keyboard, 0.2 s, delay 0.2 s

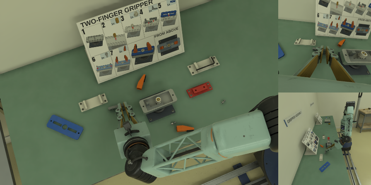R -74 1193 409, -23 57 79, 96 0 28, 11. Base. Camera 1244, -1 93 37, 100 1 0

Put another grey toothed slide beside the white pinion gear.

> d19 r34 w4 q1 x11
